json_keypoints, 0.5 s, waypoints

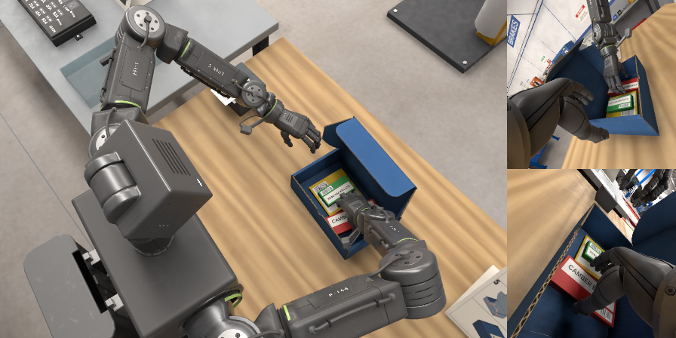R 498 -42 842, 6 -1 -100, 18 98 0, 70, tips 13 -2 104, 18 81 105, 3 81 105, -10 81 102, -24 81 90. L 480 157 959, 17 -28 -95, -49 81 -33, 57, tips 13 -4 105, 18 -74 105, 3 -74 105, -11 -74 102, -23 -75 92. Base. Camera 89 -294 2034, 21 39 -90, 84 -54 -4
{"right": {"points": [490.2, -40.7, 961.4, 489.7, -86.6, 841.7, 505.9, 2.2, 841.6], "thumb": [12.8, -2.1, 104.3], "index": [18.2, 80.8, 105.2], "middle": [3.5, 80.7, 105.0], "ring": [-10.2, 80.7, 102.2], "little": [-23.5, 80.6, 89.6]}, "left": {"points": [458.9, 189.8, 1072.2, 460.8, 187.8, 946.1, 498.4, 125.4, 971.3], "thumb": [12.8, -4.4, 104.7], "index": [17.8, -74.0, 105.1], "middle": [3.4, -74.2, 105.2], "ring": [-10.8, -74.4, 101.8], "little": [-22.7, -75.0, 91.7]}, "base": [0.0, 0.0, 0.000]}

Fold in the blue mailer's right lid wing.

{"right": {"points": [490.2, -39.8, 948.4, 490.1, -84.9, 828.7, 506.1, 2.2, 828.6], "thumb": [12.8, 0.9, 104.3], "index": [17.6, 77.8, 105.2], "middle": [3.4, 78.3, 105.0], "ring": [-10.2, 78.3, 102.2], "little": [-23.6, 78.7, 90.5]}, "left": {"points": [458.8, 189.7, 1072.1, 460.7, 187.8, 946.1, 498.3, 125.2, 971.3], "thumb": [12.4, -4.4, 104.6], "middle": [3.4, -74.7, 105.0], "ring": [-10.8, -74.5, 101.8], "little": [-23.2, -76.1, 91.6]}, "base": [0.0, -0.1, 0.000]}
